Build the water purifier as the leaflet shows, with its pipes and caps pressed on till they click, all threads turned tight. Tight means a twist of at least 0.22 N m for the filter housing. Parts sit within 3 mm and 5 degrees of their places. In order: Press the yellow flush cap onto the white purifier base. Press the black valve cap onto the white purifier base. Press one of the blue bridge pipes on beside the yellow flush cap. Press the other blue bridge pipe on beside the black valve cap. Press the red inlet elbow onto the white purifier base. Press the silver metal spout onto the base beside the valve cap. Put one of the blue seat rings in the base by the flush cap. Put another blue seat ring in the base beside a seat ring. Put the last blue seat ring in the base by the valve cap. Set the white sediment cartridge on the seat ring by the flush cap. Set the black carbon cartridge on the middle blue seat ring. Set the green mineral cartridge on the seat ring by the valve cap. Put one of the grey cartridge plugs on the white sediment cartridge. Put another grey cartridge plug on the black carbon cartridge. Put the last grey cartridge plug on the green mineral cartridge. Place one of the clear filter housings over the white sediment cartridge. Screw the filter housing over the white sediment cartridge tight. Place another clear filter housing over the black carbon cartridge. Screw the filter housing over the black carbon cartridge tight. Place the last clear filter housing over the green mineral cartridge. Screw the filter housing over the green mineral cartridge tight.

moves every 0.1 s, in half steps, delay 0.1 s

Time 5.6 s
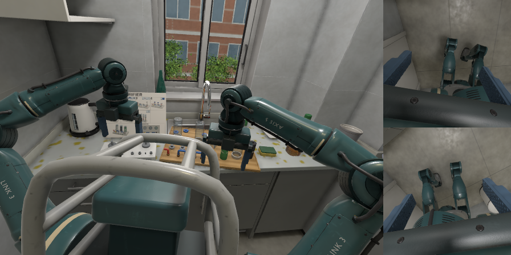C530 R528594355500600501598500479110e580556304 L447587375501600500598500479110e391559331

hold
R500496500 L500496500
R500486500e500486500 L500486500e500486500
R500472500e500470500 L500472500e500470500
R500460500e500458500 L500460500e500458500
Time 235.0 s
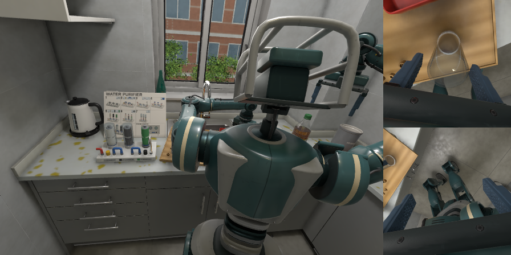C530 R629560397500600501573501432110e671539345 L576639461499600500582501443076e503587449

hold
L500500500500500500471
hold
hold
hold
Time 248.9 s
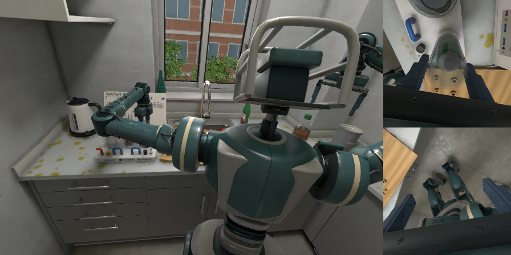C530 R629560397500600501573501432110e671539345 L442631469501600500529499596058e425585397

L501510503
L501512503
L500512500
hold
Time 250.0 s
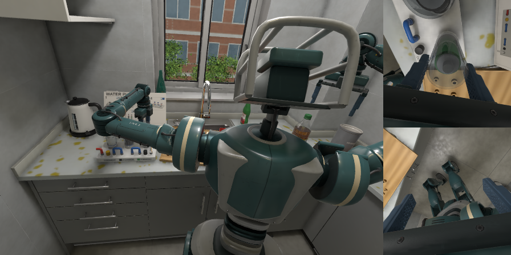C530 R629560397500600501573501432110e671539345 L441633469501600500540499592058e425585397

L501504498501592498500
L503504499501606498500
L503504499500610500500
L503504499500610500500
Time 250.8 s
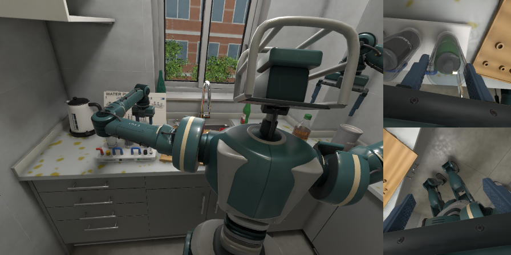C530 R629560397500600501573501432110e671539345 L441633469501600501598499478058e425586397

L504504500500610500500
L507502499500610500500
L507502499500610500500
L507502499500612500500
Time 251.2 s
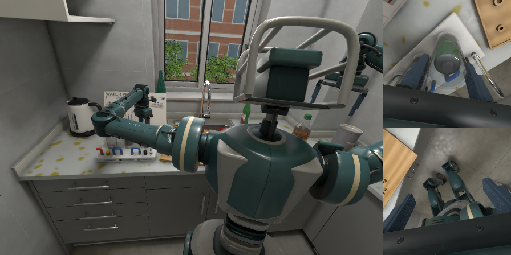C530 R629560397500600501573501432110e671539345 L440633469501600501554500416058e425586397

L508502498502610501500
L508502498502610501500
L508502498502610501500
L509502496502610501500
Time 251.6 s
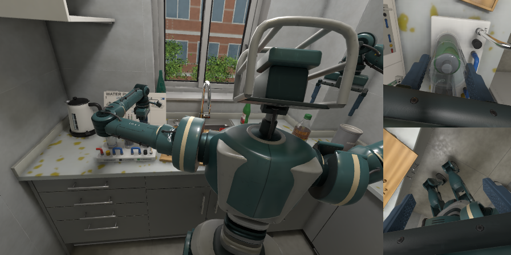C530 R628560397500600501573501432110e671539345 L440633470502600500468501405058e425586397

L509502496502608501500
L507500495502610501500
L507500495502608501500
L507500495502592501500
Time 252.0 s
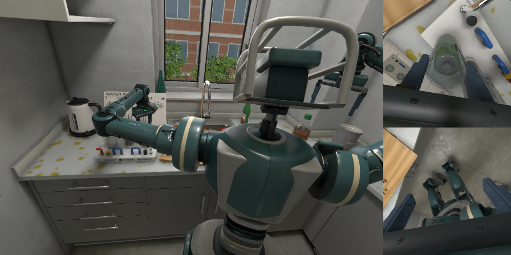C530 R629560397500600501573501432110e671539345 L441633470501600500415501447058e425586397

L506500494502572501500
L506500494500542500500
L506500494500516500500
hold
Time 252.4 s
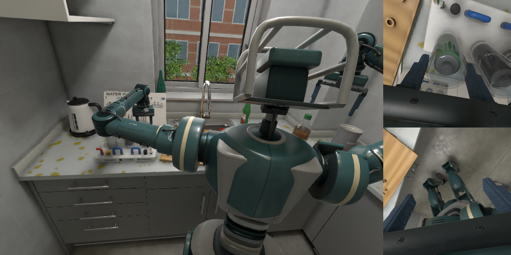C530 R629560397500600501573501432110e671539345 L441633470501600501401501486058e425586397

hold
L506500494500502500515
hold
hold
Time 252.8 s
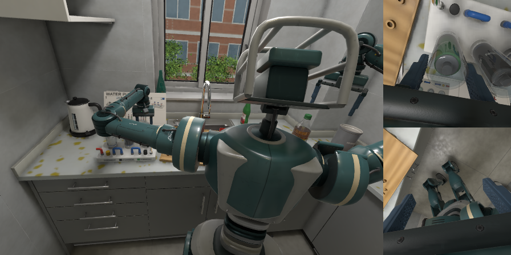C530 R629560397500600501573501432110e671539345 L441633469501600501401501487068e425586397

hold
L498502499500484500500
L500500500500458500500
L500500500500430500500
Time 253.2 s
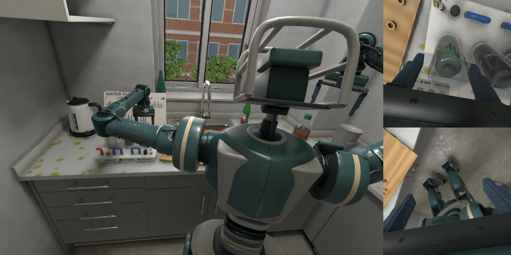C530 R629560397500600501573501432110e671539345 L441634469501600501404501473073e425586397

L500500500500406500500
L500500500500392500500
L500500500501388498500
L500500500501386498500
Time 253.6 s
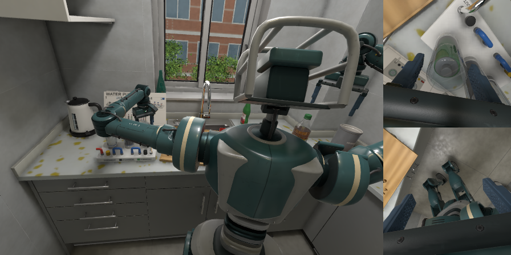C530 R629560397500600501573501432110e671539345 L441633469501600501438501421073e425586397

L500500500500386500500
L500500500500386500500
L500500500500388500500
L500500500499386497500
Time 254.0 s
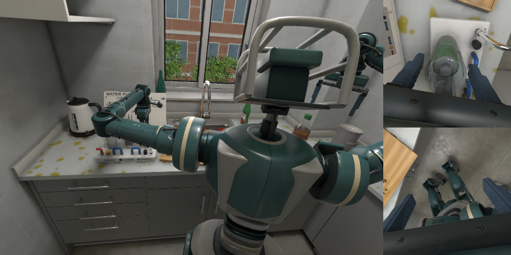C530 R629560397500600501573501432110e671539345 L441633469500600501516501401073e425586397

L500500500501386498500
L500500500500388500500
L500500500500388500500
L500500500501388498500
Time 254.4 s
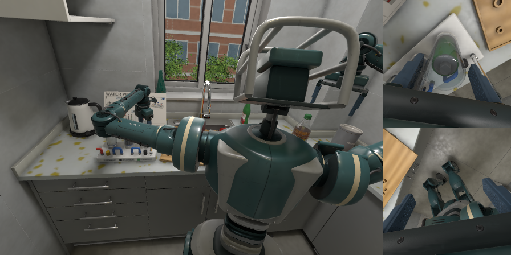C530 R629560397500600501573501432110e671539345 L441633469500600501589500454073e425586397

L500500500501386498500
L500500500498386499500
L500500500498386499500
L500500500500388500500
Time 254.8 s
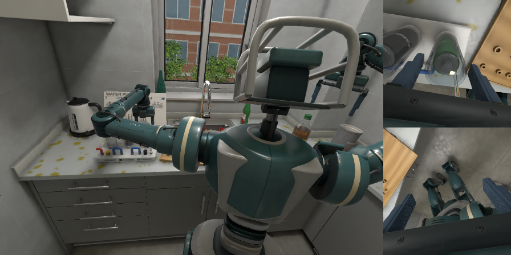C530 R629560397500600501573501432110e671539345 L441633469501600500597499524073e425586397

L500500500501386498500
L500500500501398498500
L500500500500414500500
L500500500500442500500
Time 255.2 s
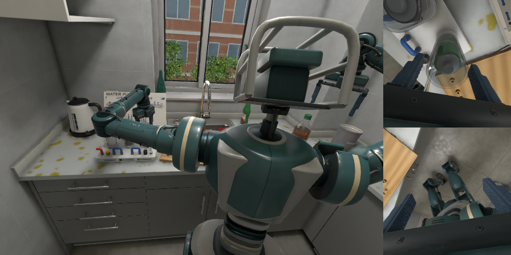C530 R629560397500600501573501432110e671539345 L441633469501600501547499588073e425586397

hold
L500500500500494500500
hold
L500500500500500500474
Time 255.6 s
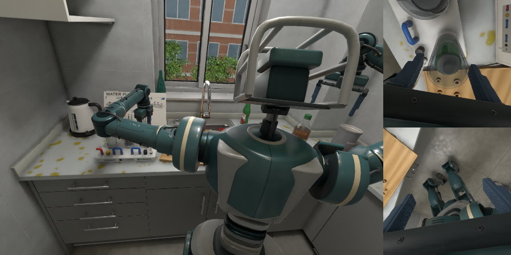C530 R629560397500600501573501432110e671539345 L441633469501600501536499593073e425586397

hold
hold
hold
hold
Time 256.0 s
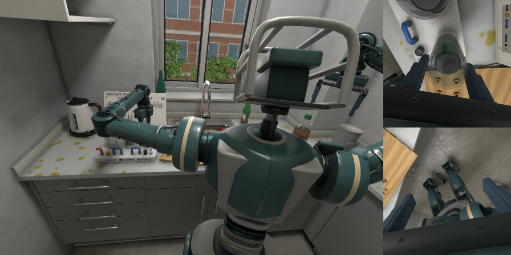C530 R629560397500600501573501432110e671539345 L441633469501600501536499593057e425586397

hold
L501502498500508500500
L501504498500522500500
L501504498500548500500
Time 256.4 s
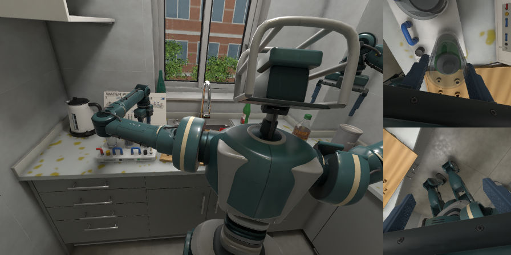C530 R629560397500600501573501432110e671539345 L441633469501600501542499591057e425586397

L500504500500578500500
L500504500500598500500
L500504500500606500500
L502504501499606502500
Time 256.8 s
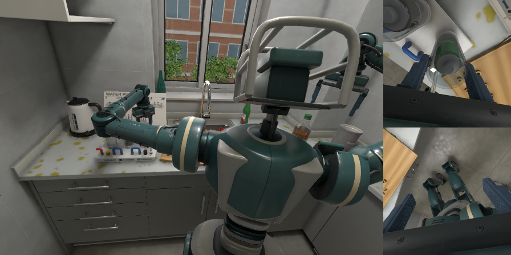C530 R629560397500600501573501432110e671539345 L441633469501600501588499547057e425586396

L502504501499606502500
L503504502501608503500
L503504502501608503500
L503504502502608501500
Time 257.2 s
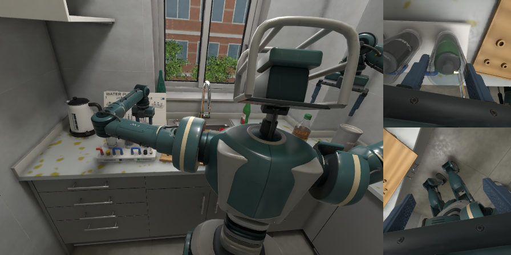C530 R629560397500600501573501432110e671539345 L440633469501600500593499464057e425586396

L506504501502608501500
L506502501502608501500
L508502502502608501500
L509502500502608501500
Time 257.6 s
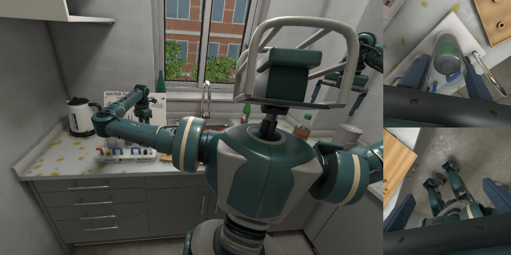C530 R628560397500600501573501432110e671539345 L440634469501600500542500409057e425586397

L509502500502610501500
L510502499502608501500
L510502499502608501500
L511502497502610501500
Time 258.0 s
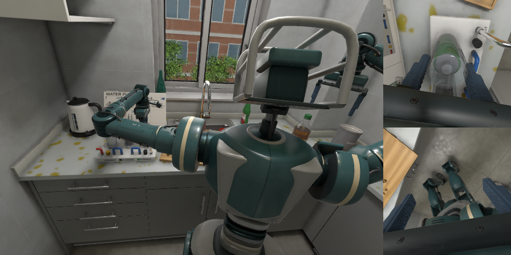C530 R628560397500600501573501432110e671539345 L440634470501600500477500403057e425586397

L509502496503610499500
L509500496503608499500
L510500494503608499500
L508500493503600499500
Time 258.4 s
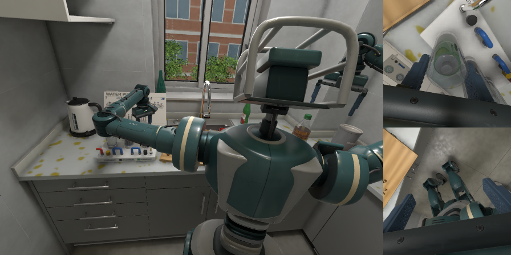C530 R629560398500600501573501432110e671539345 L440634470500600500415500447057e425586397

L508500493501584498500
L507500492501556498500
L507500492501526498500
hold
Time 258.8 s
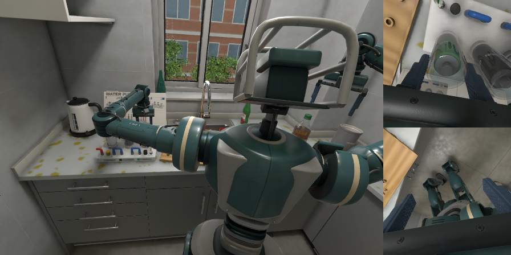C530 R629560398500600501573501432110e671539345 L440634470500600501401500486057e425586397

hold
L507500492501502498515
hold
hold
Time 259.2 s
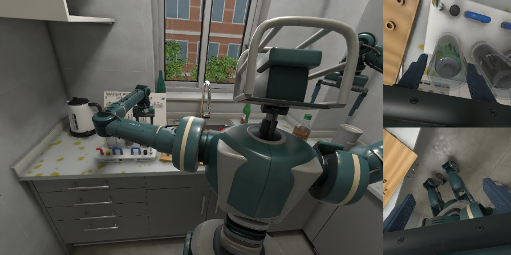C530 R629560397500600501573501432110e671539345 L441634469500600501401500487071e425586397

hold
L499500502500496500500
L500500500500472500500
L500500500500444500500
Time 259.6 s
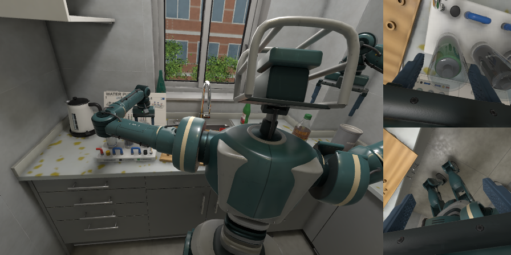C530 R629560397500600501573501432110e671539345 L441634469500600501402501479072e425586397

L500500500500416500500
L500500500500398500500
L500500500500390500500
L500500500501386498500
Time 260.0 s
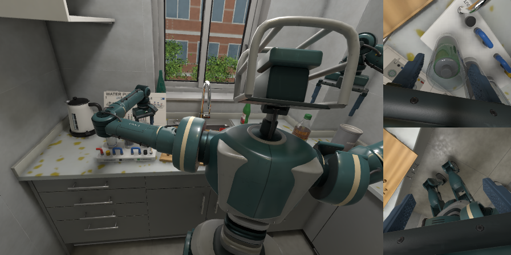C530 R629560397500600501573501432110e671539345 L441634469500600501447501415072e425586397

L500500500501386498500
L500500500500388500500
L500500500500388500500
L500500500500388500500
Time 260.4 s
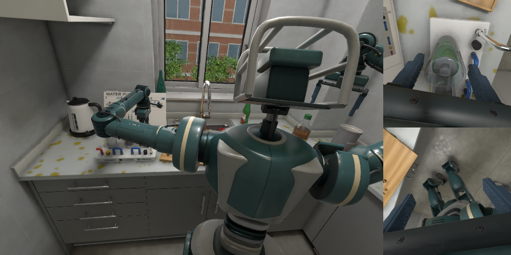C530 R629560397500600501573501432110e671539345 L441634469500600501526501403072e425586396

L500500500498386499500
L500500500499386497500
L500500500501386498500
L500500500500388500500
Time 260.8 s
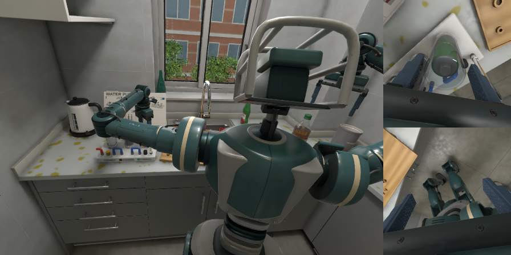C530 R629560397500600501573501432110e671539345 L441634469501600501589500454072e425586396

L500500500500386500500
L500500500500386500500
L500500500500388500500
L500500500501388498500
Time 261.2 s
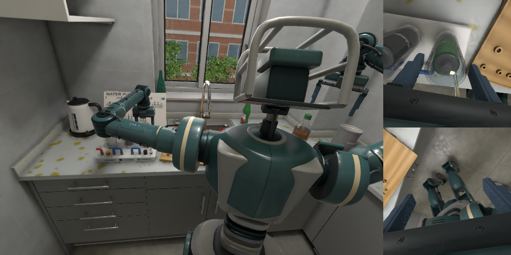C530 R629560397500600501573501432110e671539345 L441634469500600501594500534072e425586397

L500500500501386498500
L500500500500390500500
L500500500498406499500
L500500500501426498500
